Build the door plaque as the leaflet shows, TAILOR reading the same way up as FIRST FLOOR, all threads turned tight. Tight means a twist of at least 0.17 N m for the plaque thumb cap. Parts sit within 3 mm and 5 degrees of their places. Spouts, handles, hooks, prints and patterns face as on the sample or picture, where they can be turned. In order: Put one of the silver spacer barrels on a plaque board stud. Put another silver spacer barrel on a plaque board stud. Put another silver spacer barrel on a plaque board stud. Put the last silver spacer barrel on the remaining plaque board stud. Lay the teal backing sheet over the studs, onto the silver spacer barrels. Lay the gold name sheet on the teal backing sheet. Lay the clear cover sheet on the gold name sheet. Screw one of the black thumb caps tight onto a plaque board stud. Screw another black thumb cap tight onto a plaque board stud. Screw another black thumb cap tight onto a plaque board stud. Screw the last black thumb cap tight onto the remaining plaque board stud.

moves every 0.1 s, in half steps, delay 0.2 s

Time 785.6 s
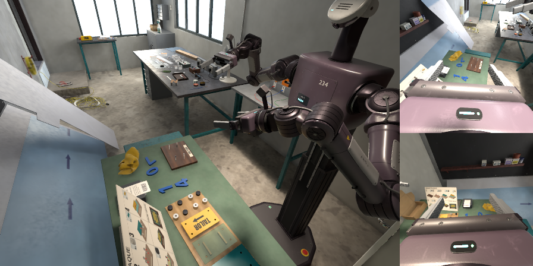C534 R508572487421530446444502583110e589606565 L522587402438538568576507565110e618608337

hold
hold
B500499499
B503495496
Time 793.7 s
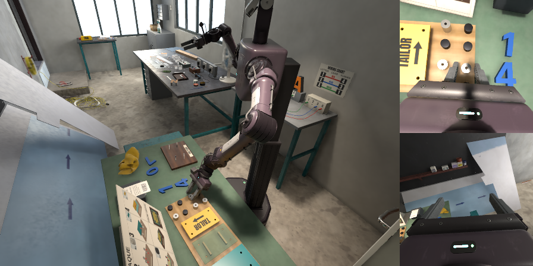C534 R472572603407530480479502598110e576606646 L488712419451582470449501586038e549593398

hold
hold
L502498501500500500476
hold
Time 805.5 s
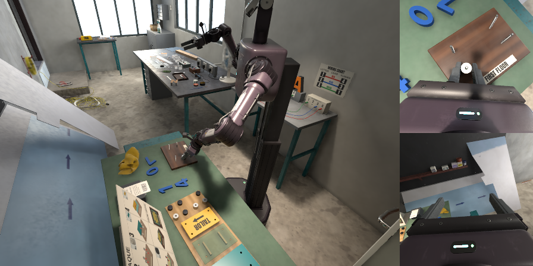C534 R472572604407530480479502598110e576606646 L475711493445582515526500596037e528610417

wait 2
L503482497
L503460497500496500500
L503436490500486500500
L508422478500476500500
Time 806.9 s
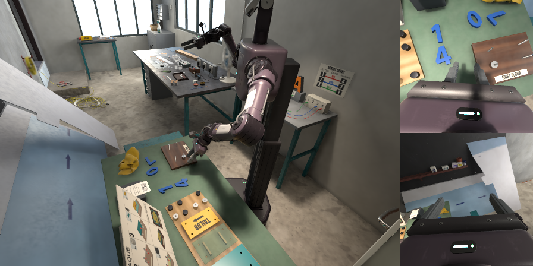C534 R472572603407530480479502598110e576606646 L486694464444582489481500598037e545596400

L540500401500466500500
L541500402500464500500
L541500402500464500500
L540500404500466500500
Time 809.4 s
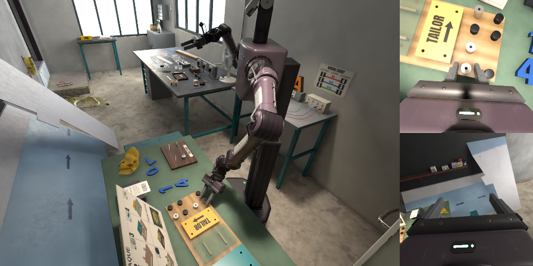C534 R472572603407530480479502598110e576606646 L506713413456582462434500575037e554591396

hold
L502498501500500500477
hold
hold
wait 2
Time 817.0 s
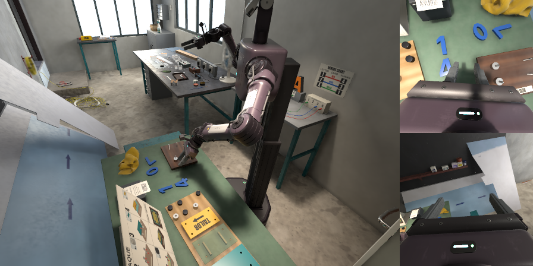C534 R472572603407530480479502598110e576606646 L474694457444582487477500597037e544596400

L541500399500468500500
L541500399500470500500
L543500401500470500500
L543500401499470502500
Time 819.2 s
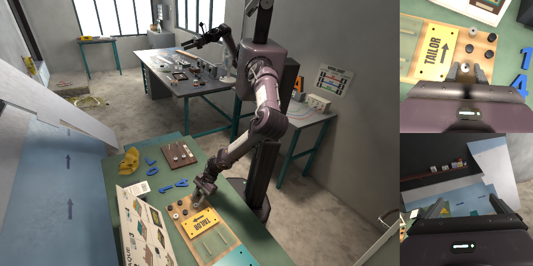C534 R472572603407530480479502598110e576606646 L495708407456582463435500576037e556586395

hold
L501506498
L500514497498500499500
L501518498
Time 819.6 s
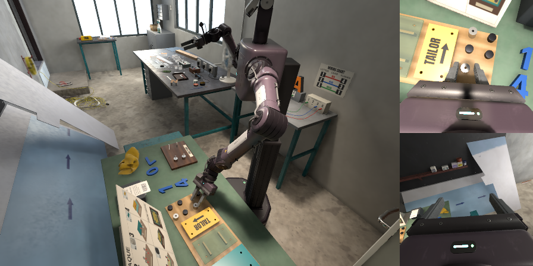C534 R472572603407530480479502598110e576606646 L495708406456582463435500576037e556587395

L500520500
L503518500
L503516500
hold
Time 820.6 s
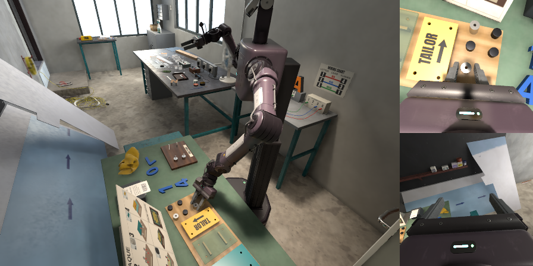C534 R472572603407530480479502598110e576606646 L495714406457582463435501576037e553591396

hold
hold
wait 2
L503482500
L502460501500502500500
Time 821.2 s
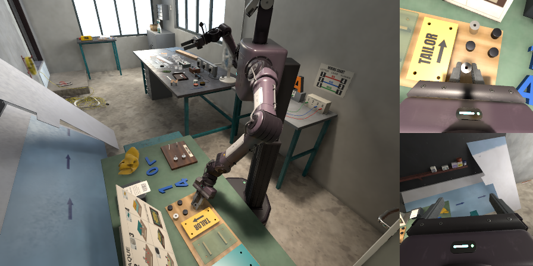C534 R472572603407530480479502598110e576606646 L495714406457582463435501576024e553591396

L500432503500508500500
L498414512500516500500
L490422541502524501500
L480442572502530501500
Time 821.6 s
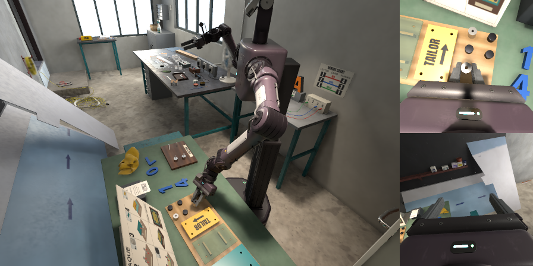C534 R472572603407530480479502598110e576606646 L494703406455582464439501579024e559581393

L472470594499532502500
L469490604499532502500
L469500607500532500500
L472500607500532500500
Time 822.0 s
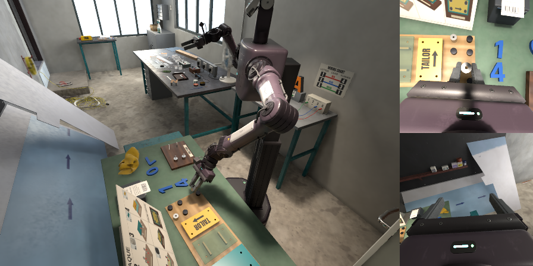C534 R472572603407530480479502598110e576606646 L490693423448582476458500591024e559581394

L471498608502530501500
L472498607502530501500
L472498607500532500500e454538522
L472500607500532500500
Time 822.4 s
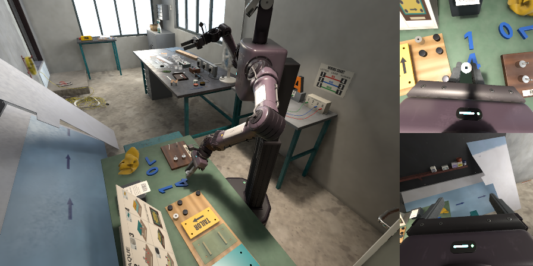C534 R472572603407530480479502598110e576606646 L482693447444582489480500598024e551590397

L472498607500532500500
L475500606501532498500
L475498606503530500500
L475498606502530501500
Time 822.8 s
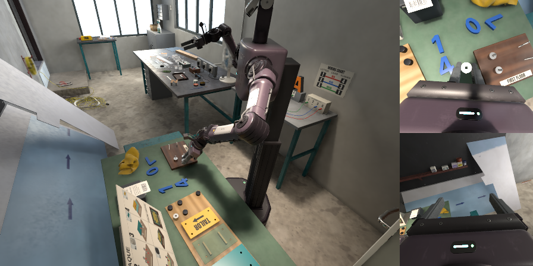C534 R472572603407530480479502598110e576606646 L476693470443582502505501600024e541599403

L474498605500532500500
L475498606500532500500
L475498606500530500500e443526557
L475498603502526501500
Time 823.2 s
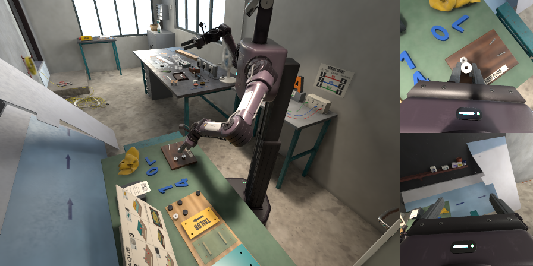C534 R472572603407530480479502598110e576606646 L470693494445582516528500596024e530607413

L477506595500518500500
L481516583500512500500
L487524554
L495528525
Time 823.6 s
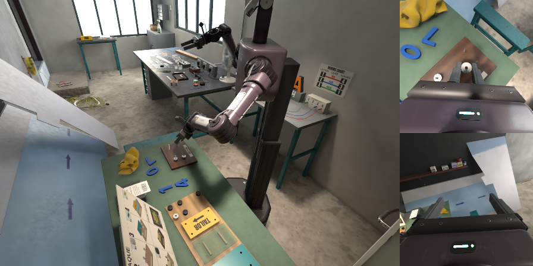C534 R472572604407530480479502598110e576606646 L464694516449582525544500590024e519613427

L501518506
L501506498
hold
hold
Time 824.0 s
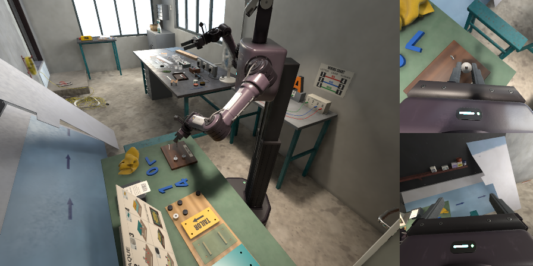C534 R472572604407530480479502598110e576606646 L462699522449582526546500589024e518615431

hold
hold
hold
L503498497
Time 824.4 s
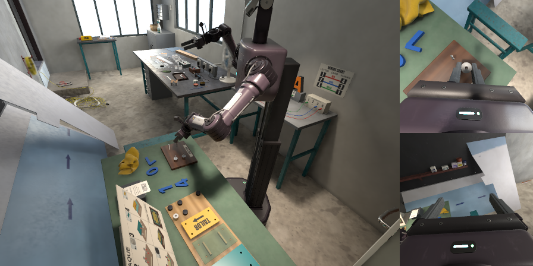C534 R472572604407530480479502598110e576606646 L462699522449582526546500589024e518615431

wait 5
L503498497
hold
hold
hold
L504502498
L504506498
L504506498
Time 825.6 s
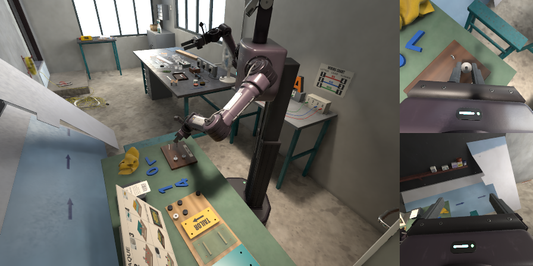C534 R472572604407530480479502598110e576606646 L462699521449582526546500589024e518615431

hold
L503502497
L501504498
L501504498
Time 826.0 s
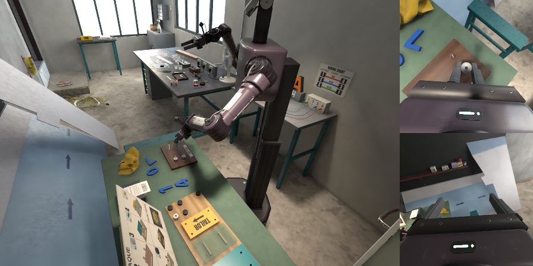C534 R472572604407530480479502598110e576606646 L463700521449582526546500589024e518615431

L504504498
L503504497
L501506498
hold
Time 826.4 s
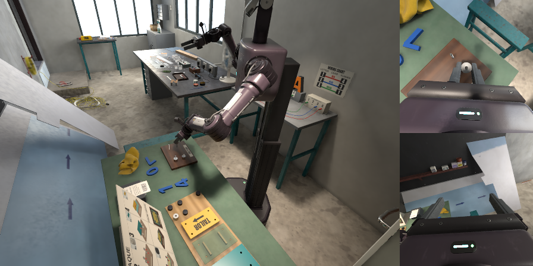C534 R472572604407530480479502598110e576606646 L463702521449582526546500589024e518616431

hold
hold
L501506498
L501518498
L504528498
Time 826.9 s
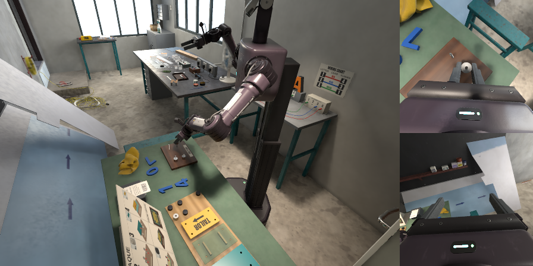C534 R472572604407530480479502598110e576606646 L463703521449582526546500589024e518616432

L503530497
L501526498
L501520498500500500513
L503512497
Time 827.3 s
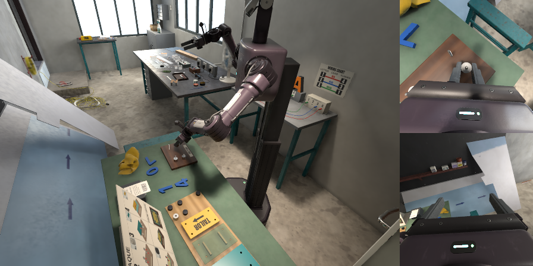C534 R472572604407530480479502598110e576606646 L463709521449582526545500589024e519618434

hold
hold
hold
hold
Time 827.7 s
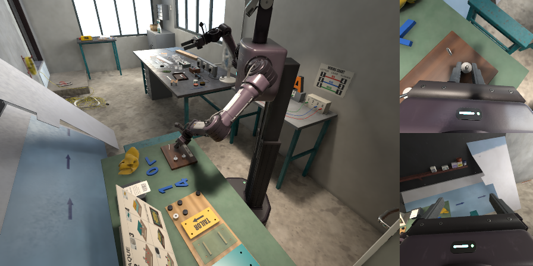C534 R472572604407530480479502598110e576606646 L463711521449582526546500589029e519619435

hold
hold
L503480500
L503458497500498500500
L500432487500490500500
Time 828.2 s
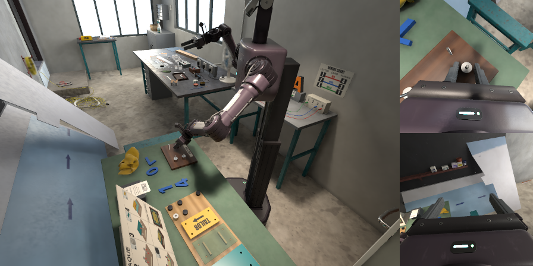C534 R472572604407530480479502598110e576606646 L463711521449582526546500589037e519618434

L501418470500484500500
L502436437500478500500
L506468404500472500500
L509490388500470500500
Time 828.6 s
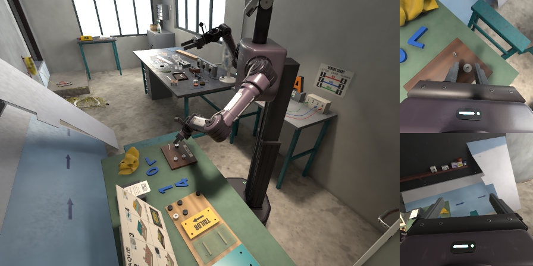C534 R472572604407530480479502598110e576606646 L463696517447582522538500593037e521614426

L508498385500470500500
L508500385500470500500
L507500387500470500500
L507500387500470500500
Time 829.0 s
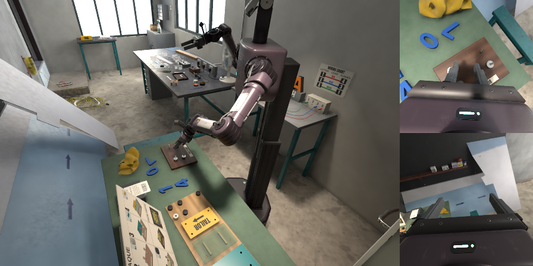C534 R472572603407530480479502598110e576606646 L464694493444582509516500599037e530608413

L508500385500470500500
L510500387500470500500
L510500387499470502500
L510500387500470500500
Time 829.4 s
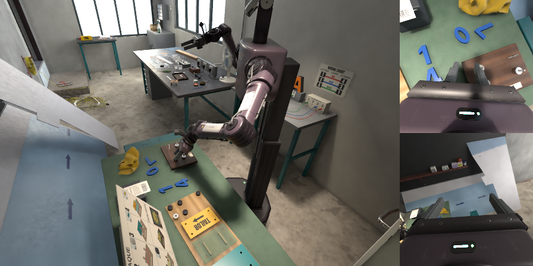C534 R472572604407530480479502598110e576606646 L466694468443582496493500600037e540601404

L512500388500470500500
L510498387500472500500
L512500388500472500500
L509500388500470500500
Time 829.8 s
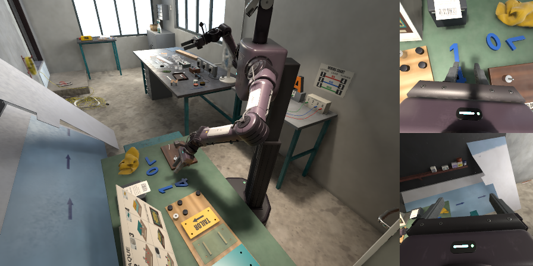C534 R472572603407530480479502598110e576606646 L468694443445582484471500596037e547594399

L512500388498470499500
L512498388498470499500
L510498390499472502500
L511504392499478502500
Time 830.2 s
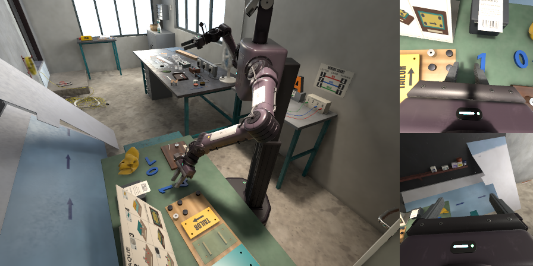C534 R472572603407530480479502598110e576606646 L470694418451582472450500587037e552588396

L511514401500484500500
L508534427
L505554453
L504556480e477532512
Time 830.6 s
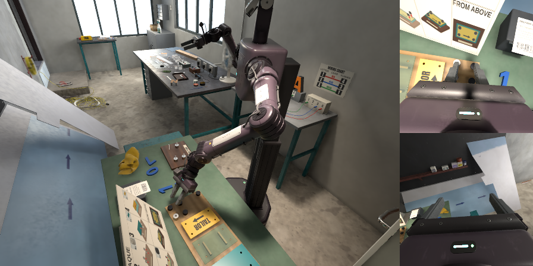C534 R472572603407530480479502598110e576606646 L472696396455582465438500578037e554586395

L503544497
L500522503
hold
hold
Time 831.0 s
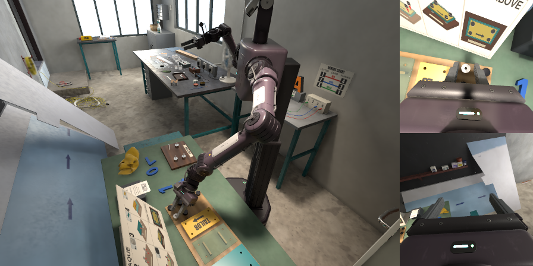C534 R472572603407530480479502598110e576606646 L472708392455582465438500578037e551592397

hold
hold
hold
hold
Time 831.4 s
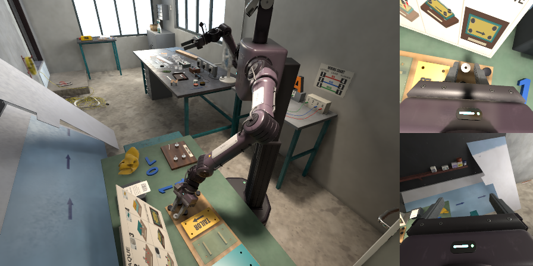C534 R472572603407530480479502598110e576606646 L472708392455582465438500578037e551592397

hold
L500498503
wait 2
L502498501
hold
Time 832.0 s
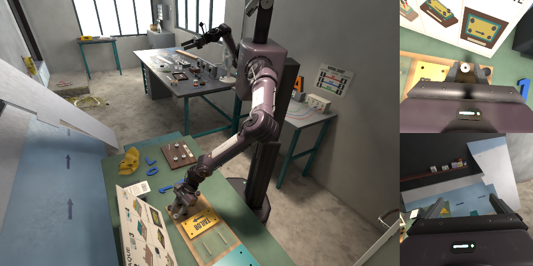C534 R472572603407530480479502598110e576606646 L472708392455582465438500578037e551592397

hold
L501504498
L501512496499498502500
L503518497
L503518500500500500500
L503516500
